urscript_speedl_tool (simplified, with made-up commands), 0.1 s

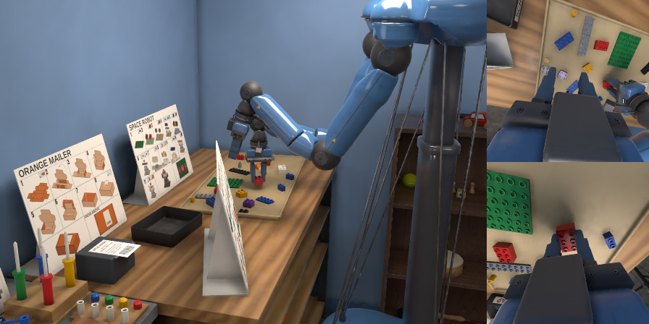R 59 657 2008, 0 100 0, 99 0 16, 30. L -30 498 1808, -26 96 13, 16 -9 98, 44. Base. Camera 706, 0 28 96, 100 0 0

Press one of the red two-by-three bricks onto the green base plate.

right: speedl(in_tool([0.115, -0.224, -0.016, -0.01, -0.01, 0.86]), a=5)
right: rq_move(254)
left: speedl(in_tool([0.000, 0.000, 0.000, 0.00, 0.00, 0.00]), a=5)
left: rq_move(136)
set_base([0.000, 0.000, 0.00])
